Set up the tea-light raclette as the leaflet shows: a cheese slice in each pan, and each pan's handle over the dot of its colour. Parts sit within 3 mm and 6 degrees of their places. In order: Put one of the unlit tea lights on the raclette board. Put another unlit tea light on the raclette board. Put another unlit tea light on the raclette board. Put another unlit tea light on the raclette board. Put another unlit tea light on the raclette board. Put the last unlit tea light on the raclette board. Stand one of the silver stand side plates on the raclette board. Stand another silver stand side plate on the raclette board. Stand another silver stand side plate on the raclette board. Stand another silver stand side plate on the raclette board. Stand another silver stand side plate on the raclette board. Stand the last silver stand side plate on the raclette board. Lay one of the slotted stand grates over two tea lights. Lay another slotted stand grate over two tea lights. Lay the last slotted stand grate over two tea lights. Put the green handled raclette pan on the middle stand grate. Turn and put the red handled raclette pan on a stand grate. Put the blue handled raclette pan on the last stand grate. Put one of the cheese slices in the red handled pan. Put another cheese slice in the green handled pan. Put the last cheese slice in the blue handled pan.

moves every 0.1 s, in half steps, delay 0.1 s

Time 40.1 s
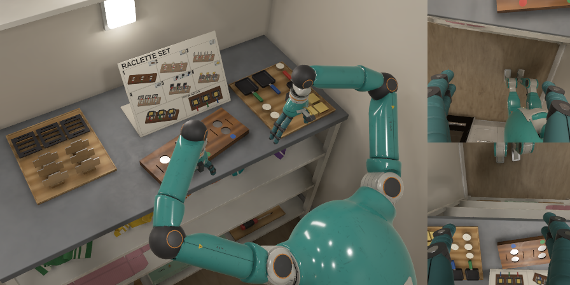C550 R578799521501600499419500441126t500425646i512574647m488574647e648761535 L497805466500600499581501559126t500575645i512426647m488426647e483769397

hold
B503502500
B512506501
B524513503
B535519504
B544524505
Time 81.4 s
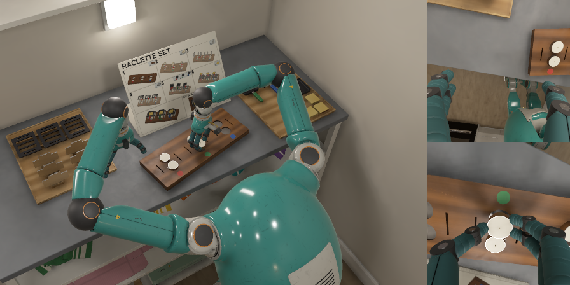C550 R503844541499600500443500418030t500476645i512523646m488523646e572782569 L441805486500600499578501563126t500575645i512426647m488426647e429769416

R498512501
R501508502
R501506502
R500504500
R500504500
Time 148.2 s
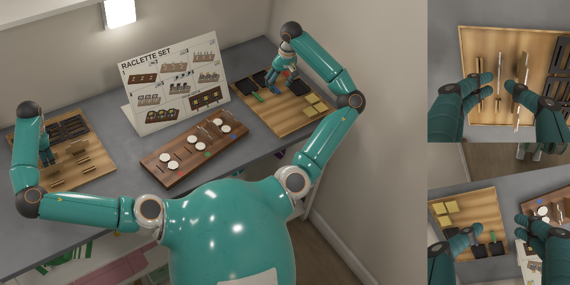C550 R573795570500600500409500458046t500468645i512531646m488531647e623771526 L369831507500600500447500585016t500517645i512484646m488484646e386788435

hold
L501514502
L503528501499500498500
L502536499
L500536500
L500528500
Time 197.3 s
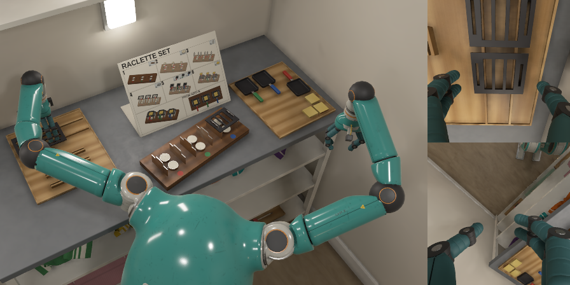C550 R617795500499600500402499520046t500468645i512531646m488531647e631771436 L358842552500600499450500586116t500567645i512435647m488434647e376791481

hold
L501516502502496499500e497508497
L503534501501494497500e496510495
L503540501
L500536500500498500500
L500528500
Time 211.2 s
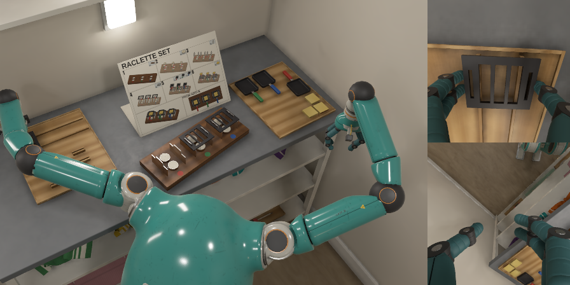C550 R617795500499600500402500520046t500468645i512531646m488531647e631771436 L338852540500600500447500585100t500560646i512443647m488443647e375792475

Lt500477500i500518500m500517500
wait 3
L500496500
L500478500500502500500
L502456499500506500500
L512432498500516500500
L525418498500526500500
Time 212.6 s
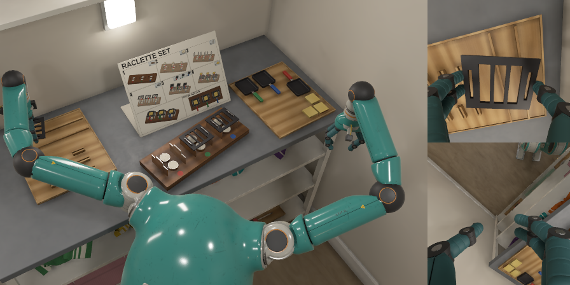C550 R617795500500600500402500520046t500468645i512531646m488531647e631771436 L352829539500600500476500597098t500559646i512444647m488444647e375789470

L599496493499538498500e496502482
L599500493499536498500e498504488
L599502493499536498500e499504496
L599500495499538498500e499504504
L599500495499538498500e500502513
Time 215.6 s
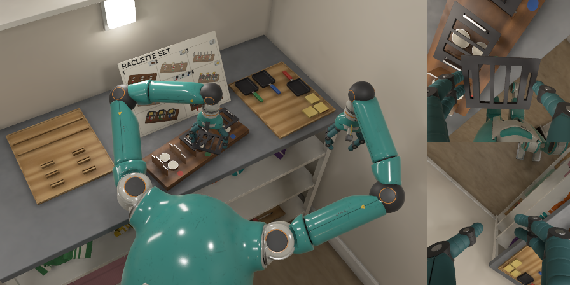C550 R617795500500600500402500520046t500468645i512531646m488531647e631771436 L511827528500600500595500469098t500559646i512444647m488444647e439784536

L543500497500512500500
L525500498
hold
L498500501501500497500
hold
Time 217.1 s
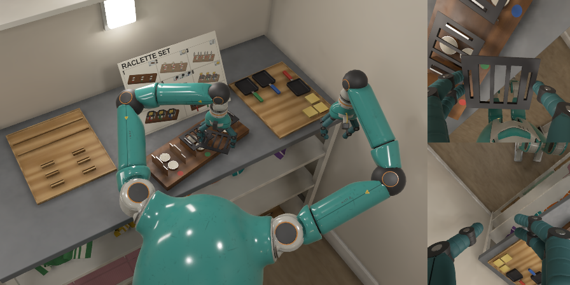C550 R614795515500600500400500507046t500468645i512531646m488531647e637771452 L516827530501600500596500472098t500559646i512444647m488444647e442784530

B511472563
B512470568
B513468573
B513467577
L500500500498500501500 B513466579
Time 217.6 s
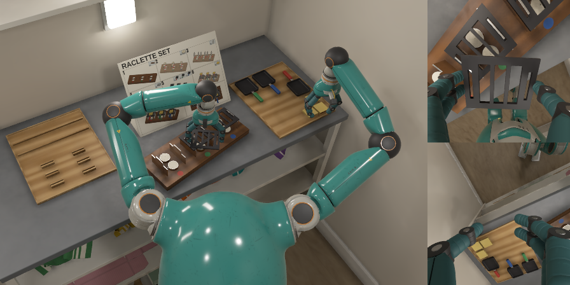C550 R602795545500600500402500480046t500468645i512531646m488531647e640771495 L503827532500600501600500499098t500559646i512444647m488444647e432784510

B514465581
B514464582
L501500502 B514464582
B514465580
B514466578
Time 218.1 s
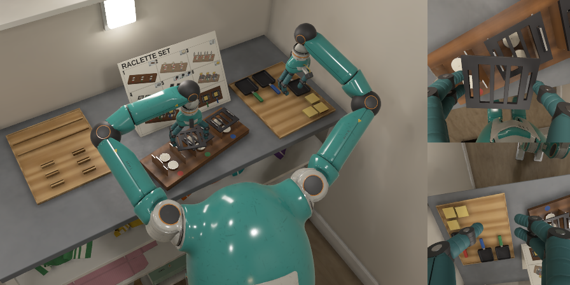C550 R582795570500600499411499453046t500468645i512531646m488531647e634771529 L490827531500600500596500527098t500559646i512444647m488444647e428784492

B513468575
B512470571
B511471566
B510473560
B509476555
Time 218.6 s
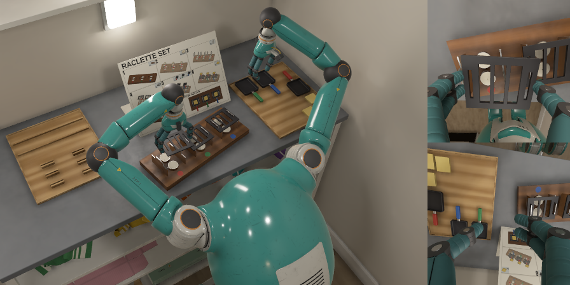C550 R555795589500600499428500431046t500468645i512531646m488531647e616771564 L478827526500600500585500553098t500559646i512444647m488444647e429784471

B507479549
B506482542
B505485534
B504489525
B503492517
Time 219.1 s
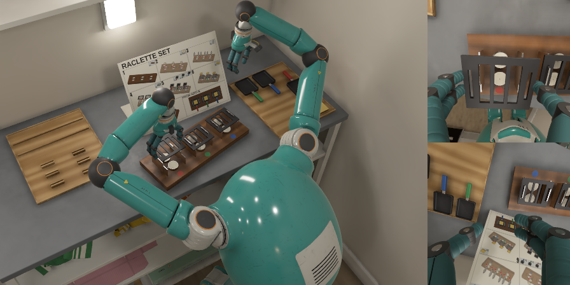C550 R536795597500600499441500419046t500468645i512531646m488531647e601771583 L471827521500600500574500567098t500559646i512444647m488444647e433784459

B501496509
hold
hold
hold
hold
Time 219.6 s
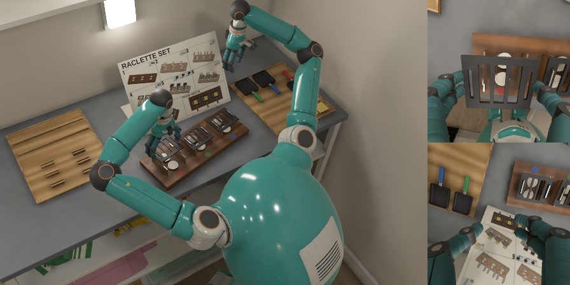C550 R532795598500600500444500417046t500468645i512531646m488531647e597771586 L470827520500600500572500569098t500559646i512444647m488444647e434784456

hold
hold
L502502499
L511514503500502500500
L519528506
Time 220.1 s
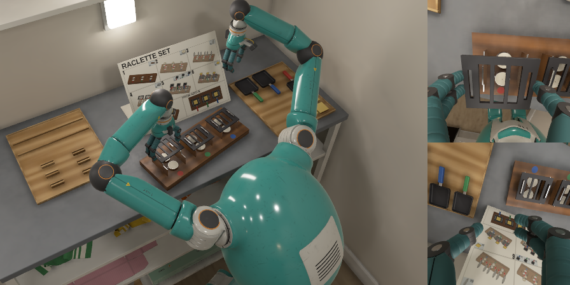C550 R532795598500600500444500417046t500468645i512531646m488531647e597771586 L471828520500600500572500569098t500559646i512444647m488444647e434784457

L515532506501502502500
L505528503
L502518499
hold
L500500500
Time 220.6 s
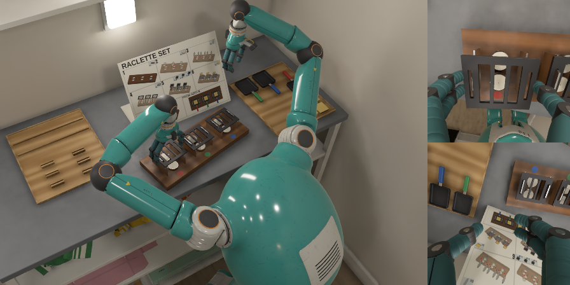C550 R532795598500600499444500417046t500468645i512531646m488531647e597771586 L473835521500600500573500568098t500559646i512444647m488444647e434787459

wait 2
L498502501
L496504501
L498508501
L500510500
L500510500499500498500
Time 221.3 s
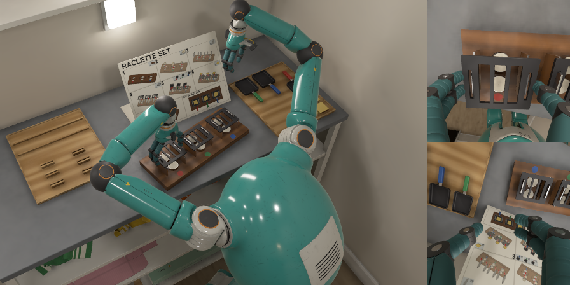C550 R532795598500600499444500417046t500468645i512531646m488531647e597771586 L473836521500600500573500568098t500559646i512444647m488444647e433788458

L500510500
L500510500499500496500
L500510500
L498510501499500498500
L500508500
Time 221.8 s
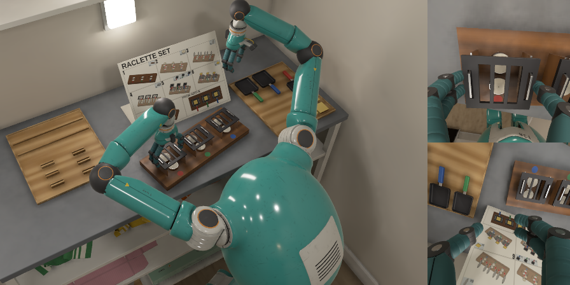C550 R532795598500600499444500417046t500468645i512531646m488531647e597771586 L473839521502600500573499568098t500559646i512444647m488444647e433790458

L500506500
L500504500
hold
hold
R509516508500502500500t500504500i500495500m500495500 Lt500486501i500512501m500511501
R521534514500506500500 Lt500497500i500503500m500503500
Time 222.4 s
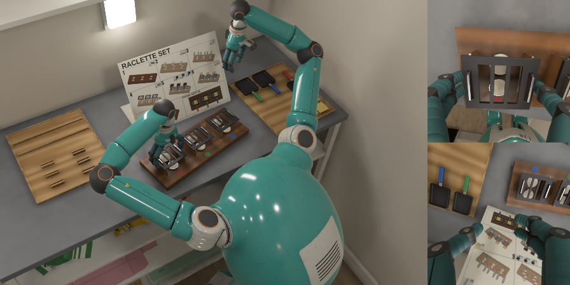C550 R532795598500600500444500417046t500468645i512531646m488531647e597771586 L473840521502600499573499568098t500559646i512444646m488444647e433791458

R533550523500512500500t500504500m500495500 Lt500501500i500499500m500499500
R541560529500516500500t500504500i500496500m500495500 L500498500t500502500i500497500m500497500
R547570533500520500500t500504500i500496500m500495500 L500482500499500498500t500503500i500496500m500496500
R549576534500522500500t500504500i500496500 L500460500t500504500i500494500m500495500
R552578536500522500500i500498500 L498436494t500505500i500493500m500494500
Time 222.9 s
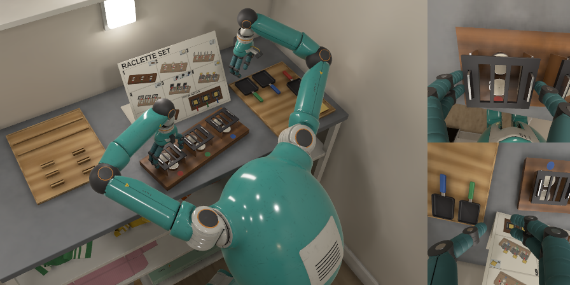C550 R541809604500600500434500424034t500474645i512525646m488524647e608779587 L473838521503600499573499568105t500563645i512441646m488441646e433790458

R549576534500522500500t500502500i500499500 L491422484t500503500i500495500m500495500
R546570531500520500500t500504499i500497499m500497499 L477426463e500462462
R541564529500518500500t500499500i500501500m500499500 L464436442
R535554524502514499500t500500501i500500501 L453456427
R528544520502512499500t500499501m500501501 L449476420
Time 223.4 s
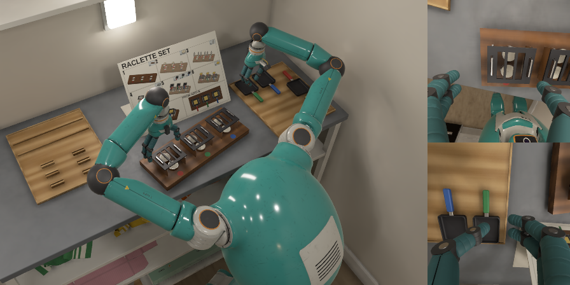C550 R555830613500600499421500439026t500478645i512522646m488521646e621787584 L468820513503600499573498568116t500567645i512434646m488435646e433782450

R520534515500508500500m500501500 L446492417
R516524511 L444498413
R508512506 L446500412e499506401
L447500414e508504401
L448500418
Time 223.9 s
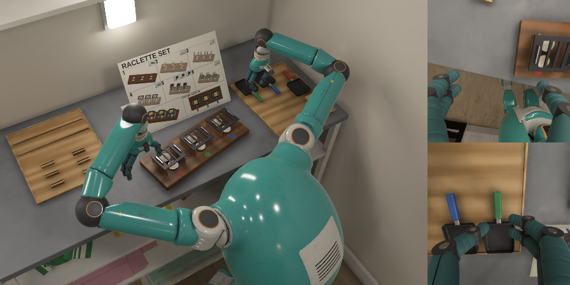C550 R560838617500600500417500444028t500477646i512522647m488522646e625789583 L454817490503600499573498568116t500567645i512434646m488435646e430784424

L449502422
L454500431
L461500439499500503500
L470500453
L478500465
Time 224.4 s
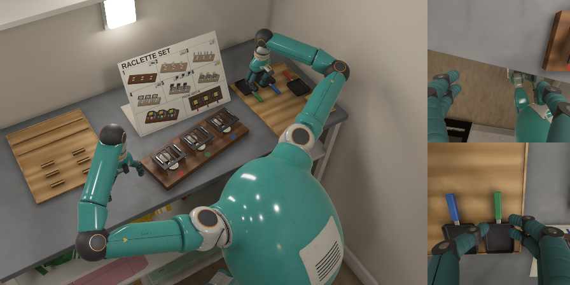C550 R560838617500600500417500444028t500477646i512522647m488522646e625789583 L441817470503600499573499568116t500567645i512434646m488435646e434786401

L487500481
hold
hold
hold
R506522494501502502500
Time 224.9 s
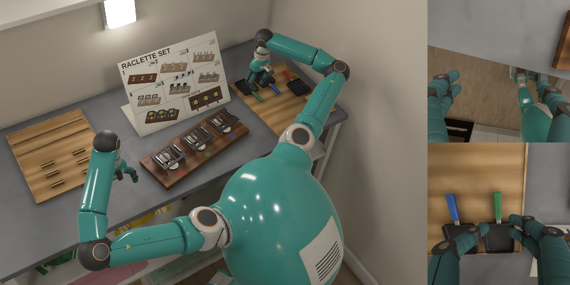C550 R560838617500600500417500444028t500477646i512522647m488522646e625789583 L438817465502600499573499568116t500567645i512434646m488435646e436786396

R511542490
R508540493500502500500
R501530497
R498530501
R500532500
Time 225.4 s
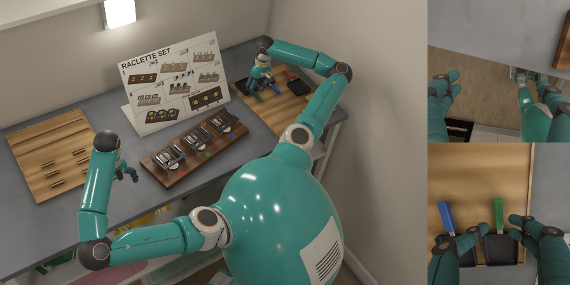C550 R561846615500600500416500445028t500477646i512522647m488522646e628790582 L438817465502600499573499568116t500567645i512434646m488435646e436786397

R500528500
R500520500
R500510500
R500504500
hold
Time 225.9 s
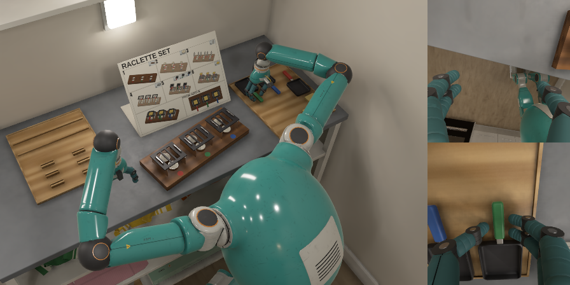C550 R561852615500600500416500445028t500477646i512522647m488522646e628791582 L438817465502600499573499568116t500567645i512434646m488435646e436786397

hold
Rt500505500i500495500m500496500
R500498500i500494500m500495500
Rt500506500i500494500
Rt500506500i500494500m500495500
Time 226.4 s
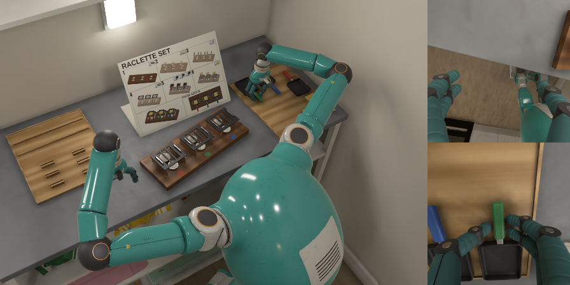C550 R561852615500600500416500445020t500481646i512518647m488519646e628791582 L438817465502600499573499568116t500567645i512434646m488435646e436786397

Rt500505500i500494500m500495500
Rt500506500i500494499m500495500
Rt500500499i500499499m500498500
Rt500511495i500491496m500493497
Rt500522489i500483492m500485493
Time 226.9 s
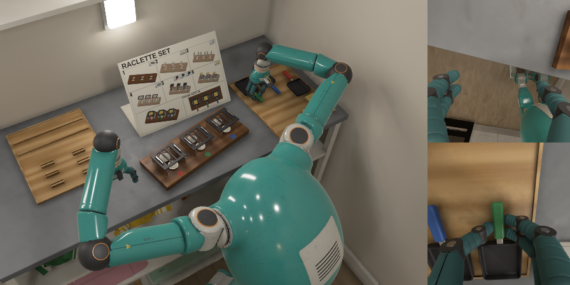C550 R561852615500600500416500445013t500484646i512515647m488515647e628791582 L438817465502600499573499568116t500567645i512434646m488435646e436786397

Rt500529484i500477489m500479490
hold
hold
Rt500526485
hold
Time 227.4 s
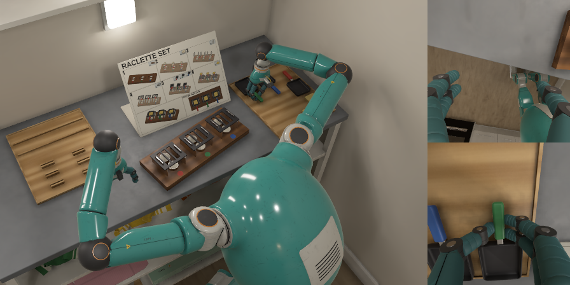C550 R561852615500600500416500445010t500487645i512514646m488514646e628791582 L438817465502600499573499568116t500567645i512434646m488435646e436786397

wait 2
R500496500
R500478500
R499454498
R498428492
R494412483500498500500
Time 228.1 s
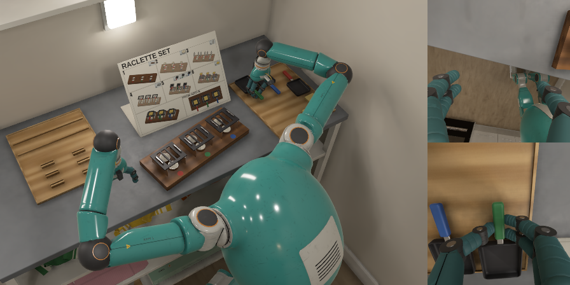C550 R561847615500600500417500445010t500487645i512514646m488514646e628791582 L438817465502600499573499568116t500567645i512434646m488435646e436786397

R486410463501496502500
R479418442501494502500
R470442421
R463464407500496500500
R461484399500494500500
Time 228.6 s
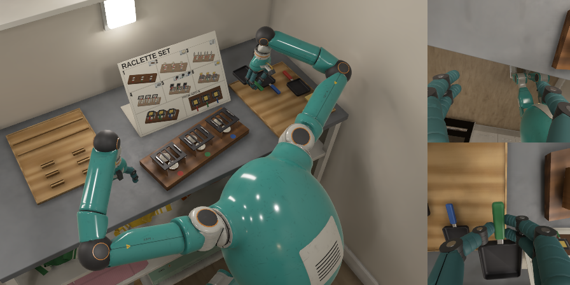C550 R556826603498600501418499442010t500487645i512514646m488514646e626788582 L438817465502600499573499568116t500567645i512434646m488435646e436786397

R458496398499494503500
R455502399499496503500e469476508
R451502402499496503500
R443500397499496503500
R442502401498496501500
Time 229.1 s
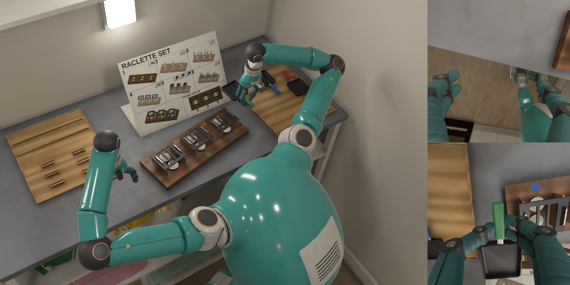C550 R545823576497600501421499439010t500487645i512514646m488514646e618783585 L438817465502600499573499568116t500567645i512434646m488435646e436786397

R438500407498496501500
R435500412499494503500
R430500413497494503500
R428502416497496503500
R430506420499496503500
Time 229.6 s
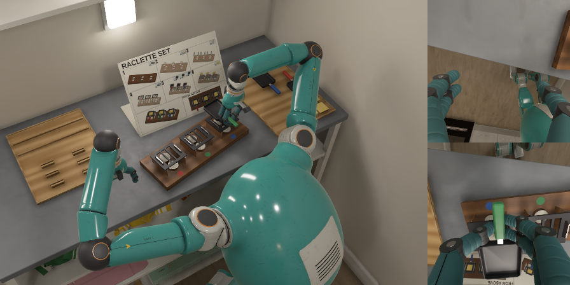C550 R528824551497600501424498435010t500487645i512514646m488514646e594771587 L438817465502600499573499568116t500567645i512434646m488435646e436786397

R436510426499496503500
R449516439499496503500
R460522454
R474526473499498503500t500525486m500479490
R487528485
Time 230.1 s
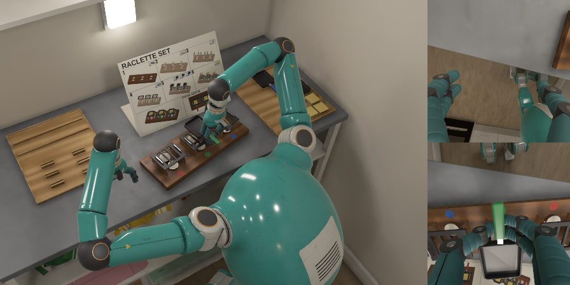C550 R512827532496600501426497433010t500487645i512514646m488514646e569766583 L438817465502600499573499568116t500567645i512434646m488435646e436786397

hold
R502504499
hold
R500500500
hold
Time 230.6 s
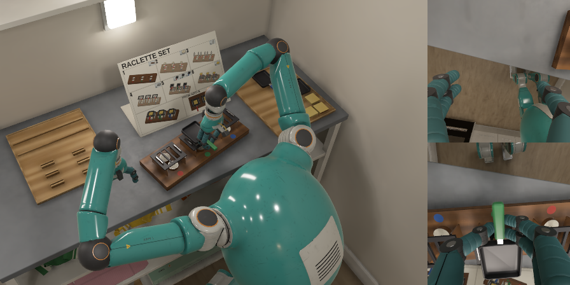C550 R510831530495600500426496432010t500487645i512514646m488514646e566767583 L438817465502600499573499568116t500567645i512434646m488435646e436786397

R502504506
R505506509
R506514504
R503520501
R500518500
R500514500
